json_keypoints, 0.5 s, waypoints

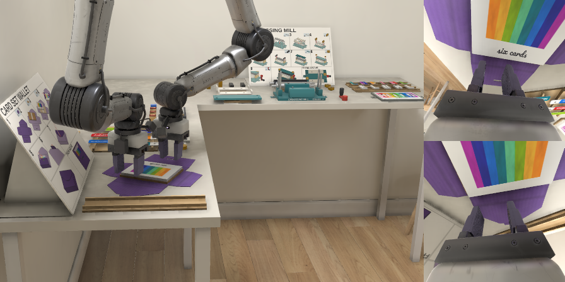R -84 -11 844, 0 0 -100, 100 8 0, 47. L -42 148 843, 0 0 -100, -100 -8 0, 34. Base. Camera 707 -1215 1384, -39 87 -31, 91 42 1
{"right": {"points": [-83.8, -11.2, 963.8, -117.5, -14.1, 843.9, -50.5, -8.8, 843.7]}, "left": {"points": [-42.3, 148.6, 963.1, -68.8, 146.2, 843.1, -15.3, 150.4, 843.2]}, "base": [0.0, 0.0, 0.000]}

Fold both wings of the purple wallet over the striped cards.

{"right": {"points": [-158.1, 11.7, 961.3, -168.1, 10.7, 841.3, -148.1, 12.3, 841.3]}, "left": {"points": [35.5, 91.3, 960.8, 25.8, 90.3, 840.8, 45.8, 91.9, 840.8]}}
